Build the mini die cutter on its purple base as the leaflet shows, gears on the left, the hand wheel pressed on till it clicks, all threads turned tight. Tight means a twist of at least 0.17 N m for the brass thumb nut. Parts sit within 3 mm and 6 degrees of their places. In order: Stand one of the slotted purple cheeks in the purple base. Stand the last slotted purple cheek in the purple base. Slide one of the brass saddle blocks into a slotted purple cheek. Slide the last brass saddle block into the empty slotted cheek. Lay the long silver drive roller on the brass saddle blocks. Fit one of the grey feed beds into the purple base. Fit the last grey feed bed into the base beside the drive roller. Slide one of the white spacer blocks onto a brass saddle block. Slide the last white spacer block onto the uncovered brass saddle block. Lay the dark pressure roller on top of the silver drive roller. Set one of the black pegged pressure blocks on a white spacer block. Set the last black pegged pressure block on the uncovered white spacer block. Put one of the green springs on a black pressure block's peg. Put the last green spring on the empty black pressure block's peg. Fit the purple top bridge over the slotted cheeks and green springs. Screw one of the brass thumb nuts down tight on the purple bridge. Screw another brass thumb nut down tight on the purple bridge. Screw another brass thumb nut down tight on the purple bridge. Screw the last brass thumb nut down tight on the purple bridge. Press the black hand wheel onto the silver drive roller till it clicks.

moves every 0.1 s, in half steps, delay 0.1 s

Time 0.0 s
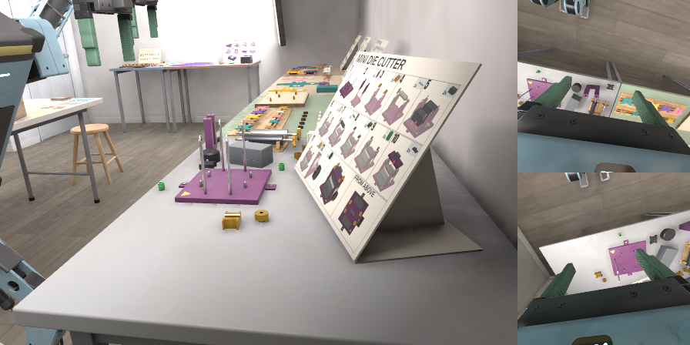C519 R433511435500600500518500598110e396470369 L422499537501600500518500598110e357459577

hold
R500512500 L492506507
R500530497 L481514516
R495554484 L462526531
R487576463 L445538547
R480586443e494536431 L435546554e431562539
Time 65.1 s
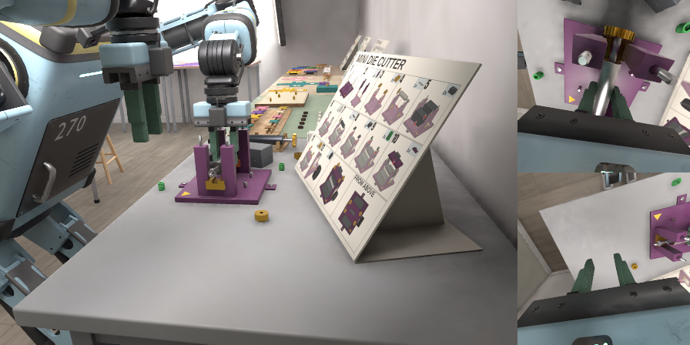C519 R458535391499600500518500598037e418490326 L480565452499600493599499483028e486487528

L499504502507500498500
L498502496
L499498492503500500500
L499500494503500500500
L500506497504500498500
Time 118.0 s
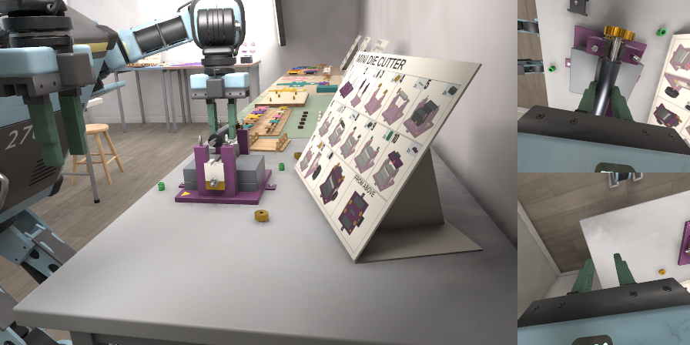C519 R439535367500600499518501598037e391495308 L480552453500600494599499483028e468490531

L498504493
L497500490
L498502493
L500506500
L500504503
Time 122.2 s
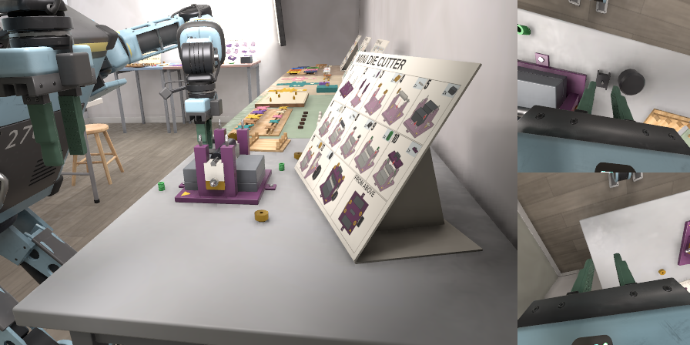C519 R439535367500600499518501598037e391495308 L465567486500600500517500599029e455492559

hold
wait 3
L500512497500496500500
L502526494498492499500
L501536496
L501536498
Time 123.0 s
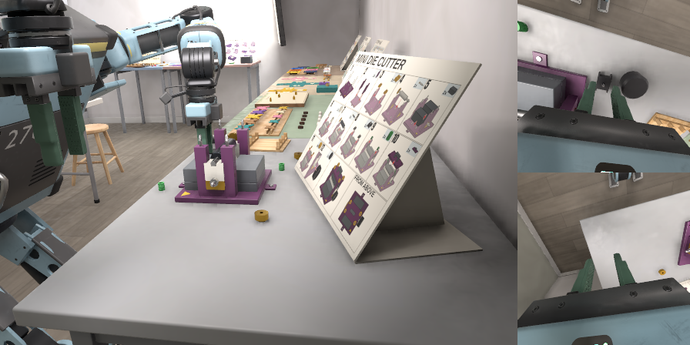C519 R439535367500600499518501598037e391495308 L465570485500600500514500599029e456493559

L500524500
hold
hold
L500498500500500500472
hold
L500500500
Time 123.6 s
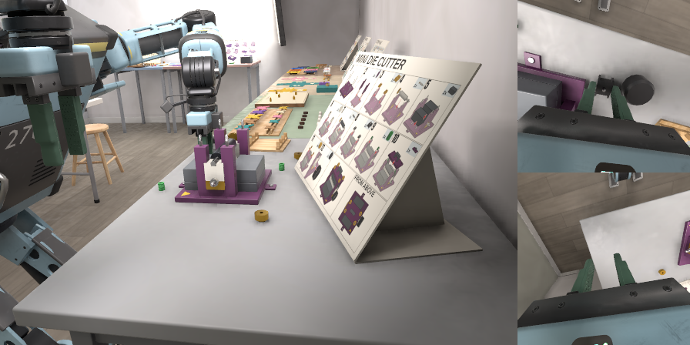C519 R439535367500600499518501598037e391495308 L465574485500600500514500599028e457496558

hold
hold
hold
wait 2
L500484500
L500460500e490472503
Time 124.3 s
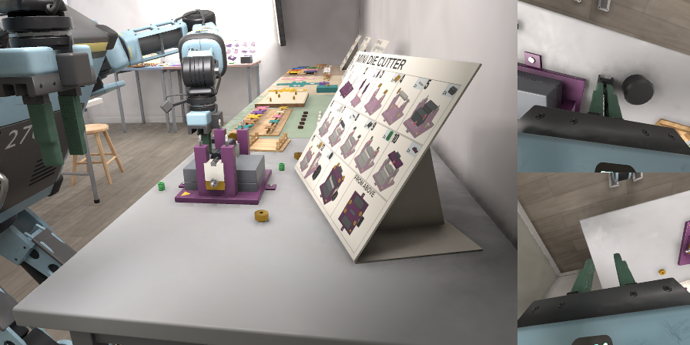C519 R439535367500600499518501598037e391495308 L465574485500600500514500599005e457496558

L500426500
L500398500
L502380491
L507376478e494462488
L512394447
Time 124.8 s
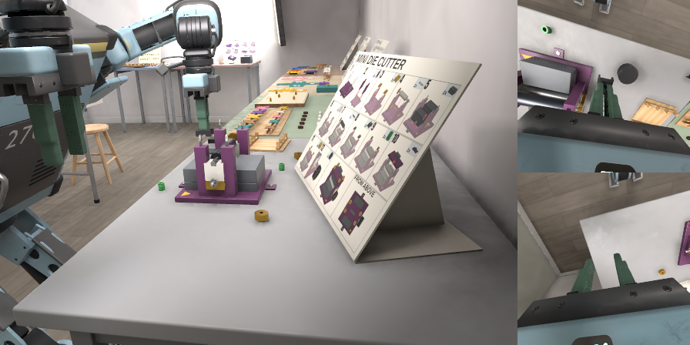C519 R439535367500600499518501598037e391495308 L465550484501600499514501599005e453486560

L520418415503502500500
L525452389
L527482376500502500500
L528496371e537486376
L530502375498502499500e527492376
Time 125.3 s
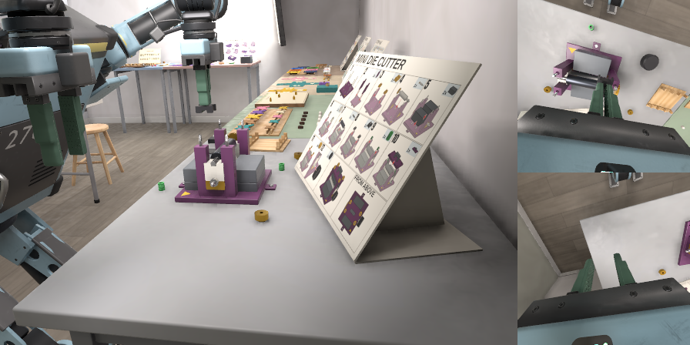C519 R439535367500600499518501598037e391495308 L471534458500600501515499599005e461477537

L526506387e518500389
L522512404498502499500e513510405
L515522439e510514440
L509530472e507514470
L504524491
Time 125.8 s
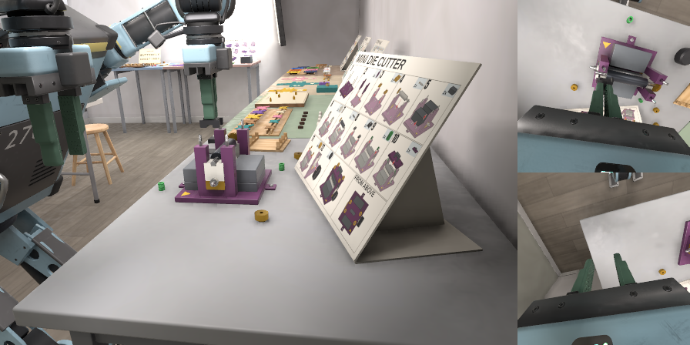C519 R439535366500600499518501598037e391495308 L476537434501600501516499599005e466477511

hold
hold
hold
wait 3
L499504502495504506500
L500508503488506513500
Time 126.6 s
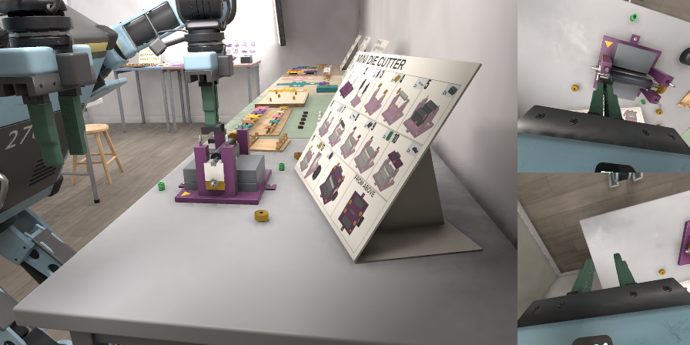C519 R439535367500600499518501598037e391495308 L477539434501600500516500599005e466478509

L502516504485502514500
L501520506487500510500
L498522503492500507500
L497520500496500505500
L500516500499500502500
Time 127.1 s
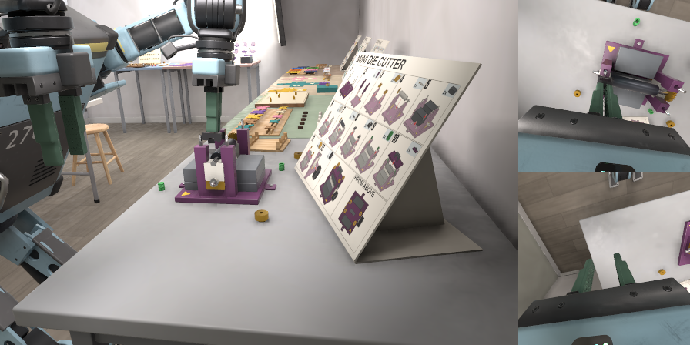C519 R439535367500600499518501598037e391495308 L477543435491599490518512598005e469485516

L503510500
L501506498
L501502496
L503502492
L505504494
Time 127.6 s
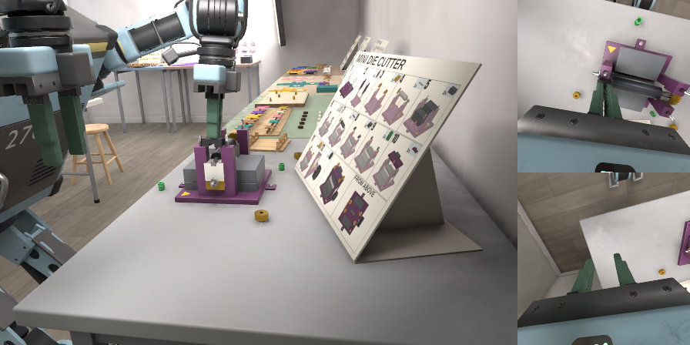C519 R439535367500600499518501598037e391495308 L477546434491599489518512598005e469486516

L504504495502500497500
L501504496506500492500
L500506497510500490500
L498508499510500490500
L498506499509500492500
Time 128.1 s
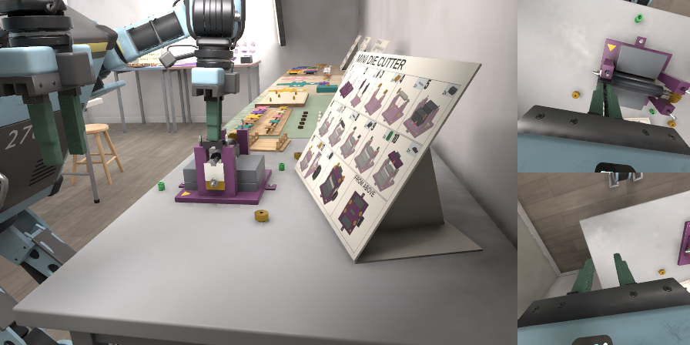C519 R439535367500600499518501598037e391495308 L477547433494600494519507598005e469485512

L497506500507502490500
L499504502505500494500
hold
hold
hold
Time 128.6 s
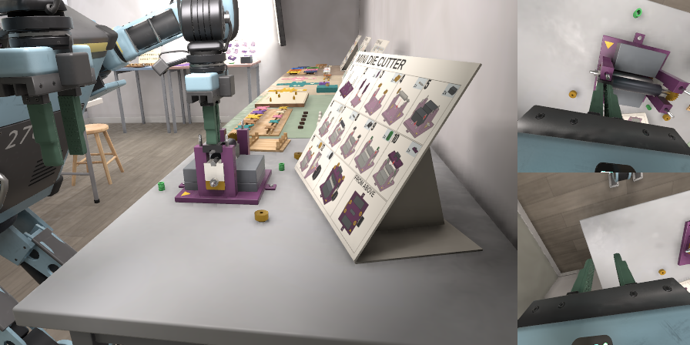C519 R439535367500600499518501598037e391495308 L477548434500600500519500598005e468484509

L500506500e498496499
L500510500
L498516499
L498520499
L500520500
L500518500
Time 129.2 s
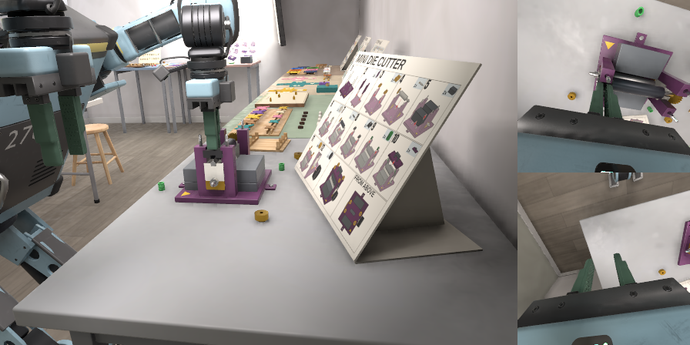C519 R439535367500600499518501598037e391495308 L477551433501600500519500598005e469484509

L500512500
hold
hold
L500502500500500500510
L500502500500500500508
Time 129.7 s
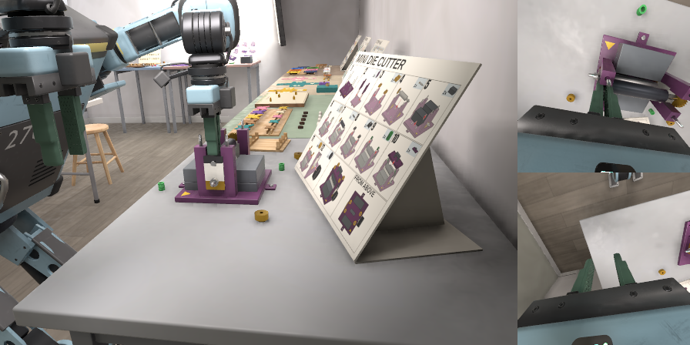C519 R439535367500600499518501598037e391495308 L477553433501600500519500598005e469485509

hold
hold
L500492500
L500474500
L499450504
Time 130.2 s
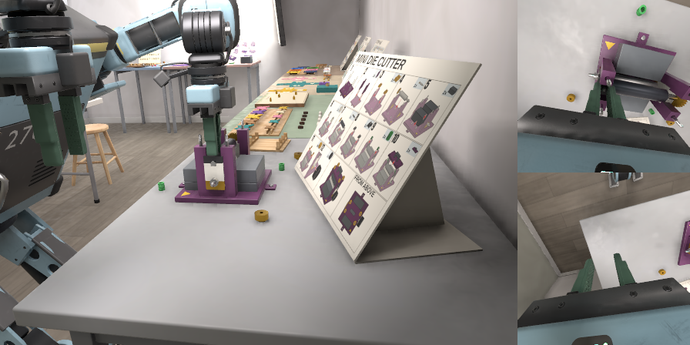C519 R439535367500600499518501598037e391495308 L477553433501600500519500598013e469485509

L500424510500496500500e486462512
L496424532500488500503e482456534
L492448564500476500500e483466560
L490474594502464501503e482478588
L487490615500456503500e475488611
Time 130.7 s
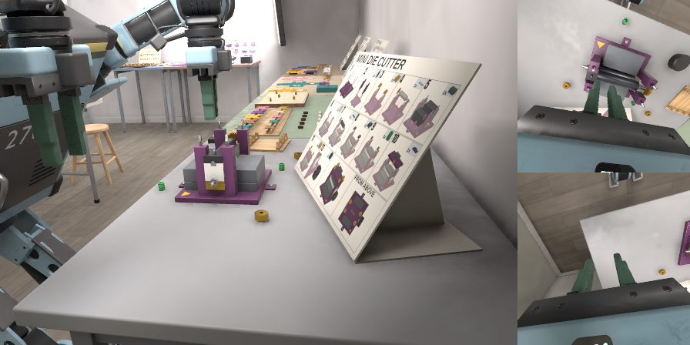C519 R439535367500600499518501598037e391495308 L475537443501600500506500600019e465477517

L484498625500452500503e469502622
L482500628500450500500e466524629
L482500628500450500503e460536625
L485500631502450501500e452548621
L485502628502452501503
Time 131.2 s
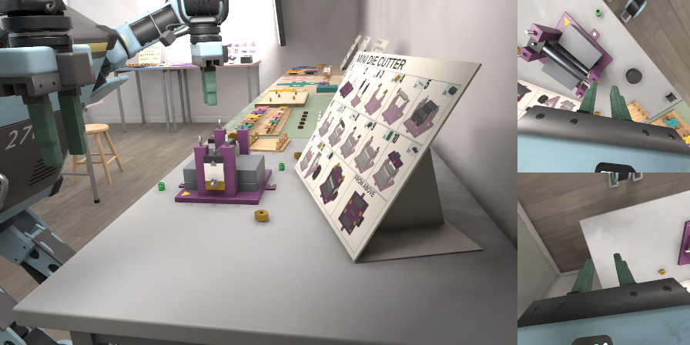C519 R439535367500600499518501598037e391495308 L471536477501600499462501593025e457480549

L485502631502450501500
L483500630502450501500
L485502628502450501500e413558590
L485514628502450501500
L485536631502450501500
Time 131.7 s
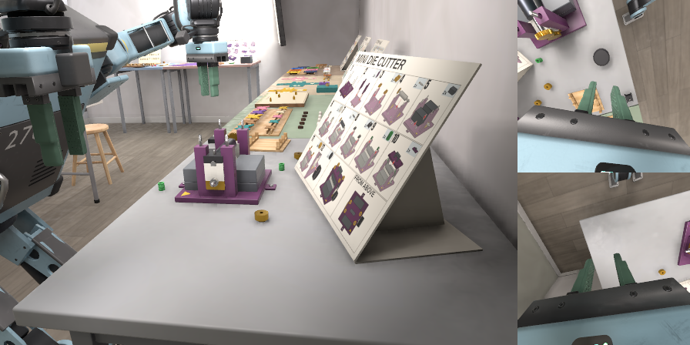C519 R439535367500600499518501598037e391495308 L467537511500600499425501566028e436493578

L485558628503452500500
L485578624503452500500
L488588610502458501500
L490592587502468501500
L493582560503478500500
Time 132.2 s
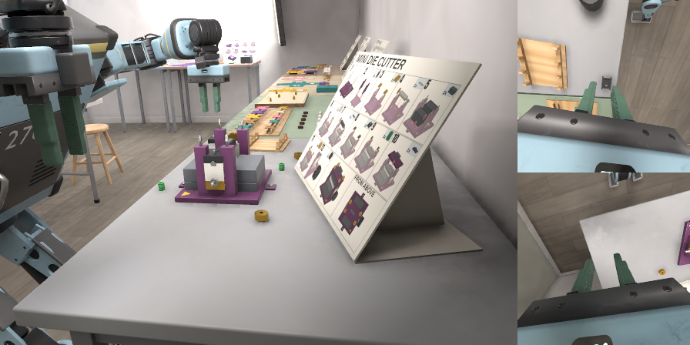C519 R439535367500600499518501598037e391495308 L463555542500600499405500530028e408512593

L496560529
L500536510500496500500
L502516501
hold
hold
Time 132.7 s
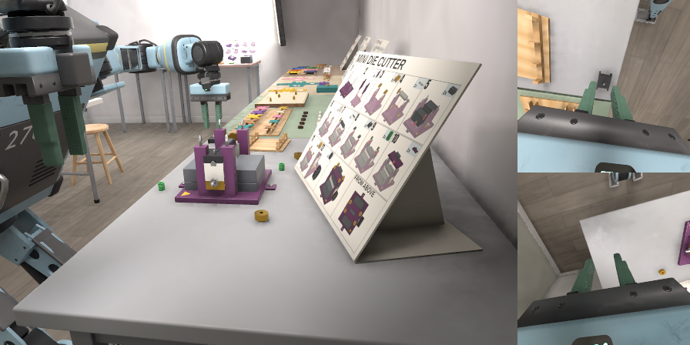C519 R439535367500600499518501598037e391495308 L462567548500600499403500522028e400515594

hold
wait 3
L499514504501498498500
L499528504501496498500
L498536503500496500500
L499534502e500508497
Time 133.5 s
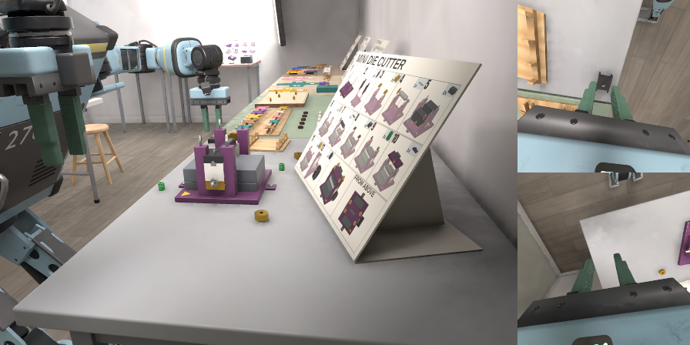C519 R439535367500600499518501598037e391495308 L462571548500600500402500521028e399516594

L500522500
hold
hold
L500500500500500500472
hold
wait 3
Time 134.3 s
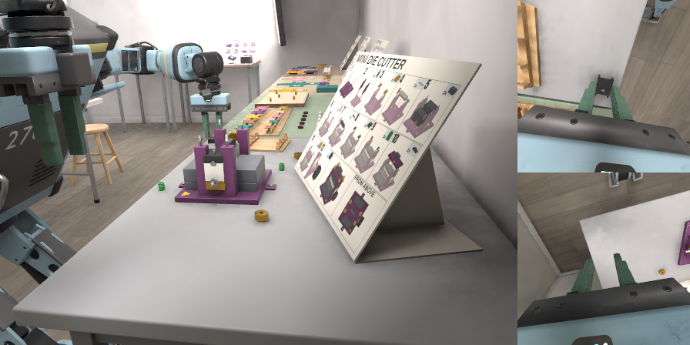C519 R439535367500600499518501598037e391495308 L462574549500600500402500520028e399517594

hold
hold
hold
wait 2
L500482500
L501460498
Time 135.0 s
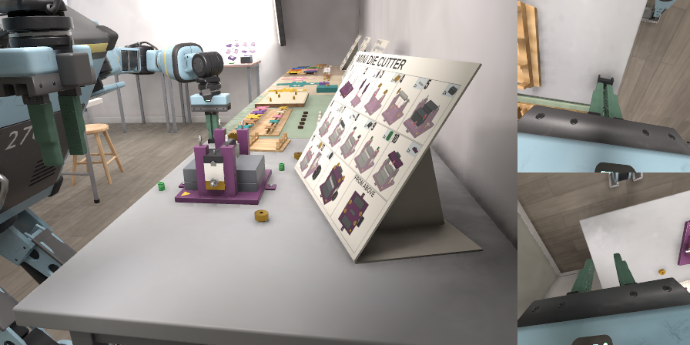C519 R439535367500600499518501598037e391495308 L462574549500600500402500520005e399517594

L503428490500506500500
L506402475502514501500
L514386448502528501500
L520386423500542500500
L526398402500554500500e603434465
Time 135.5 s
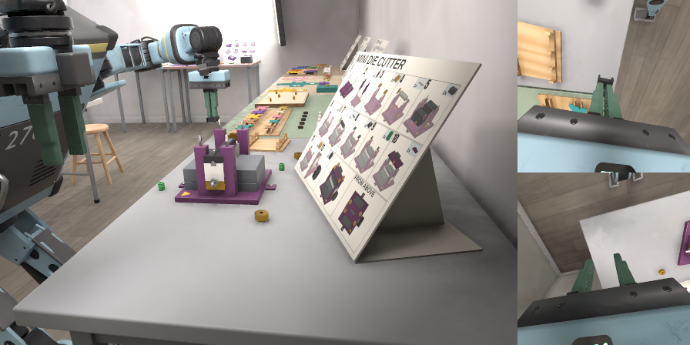C519 R439535367500600499518501598037e391495308 L463554543501600500405501530005e406513593

L529414387500562500500
L531444381500566500500
L531472374499568502500
L532492377499568502500e597446420
L533498375500568500500
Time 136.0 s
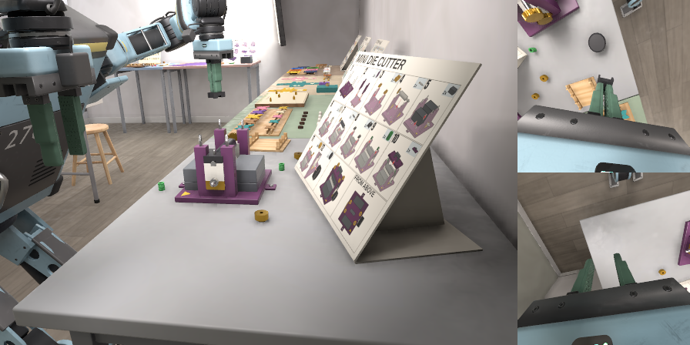C519 R439535367499600499518501598037e391495308 L471535513501600500436500577005e435495580

L531500374498568499500
L530502375498568499500
L531506381498566499500
L530512393498560499500e557492403
L522522419498544499500
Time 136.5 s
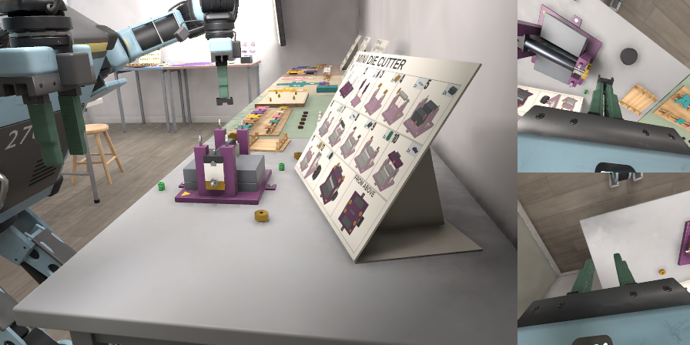C519 R439535367500600499518501598037e391495308 L479535480501600500494500600005e457487554

L514530451498528499500
L507522478
L504508495500504500500
L502500501
hold
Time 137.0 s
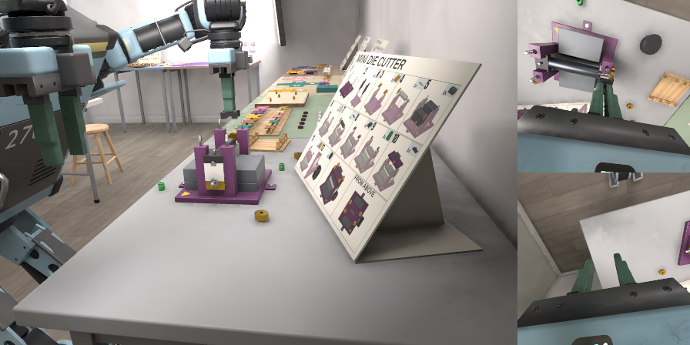C519 R439535367500600499518501598037e391495308 L483539468501600500517500599005e464488543

hold
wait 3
L499504502492500507500
L498510503488500513500
L500516507486498515500
L499520504487498510500
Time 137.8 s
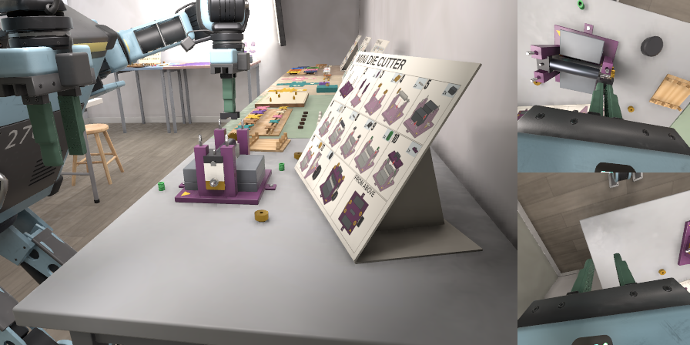C519 R439535367500600499518501598037e391495308 L482540468496600495517505598005e463491545

L500522503492500507500
L499522502
L500516500499500502500
L500510500
L501504498
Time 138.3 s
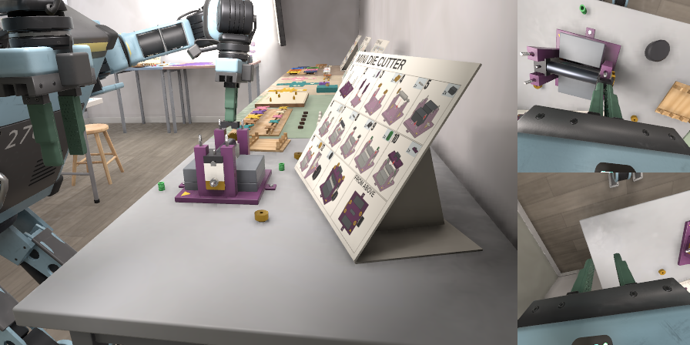C519 R439535367500600499518501598037e391495308 L482546469490599489516512598005e463495548

L502502497
L505502494
L505504494
L504504495502500497500
L501504496506500492500
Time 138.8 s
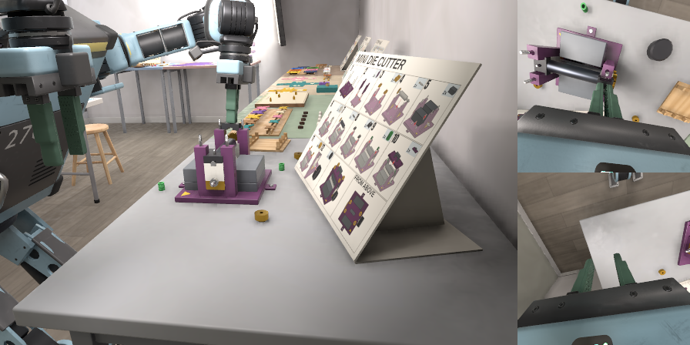C519 R439535367500600499518501598037e391495308 L483546468490599489516512598005e464496547

L500506497510500490500
L498508499511500488500
L498508499510500490500
L497506500508500493500e501486488
hold
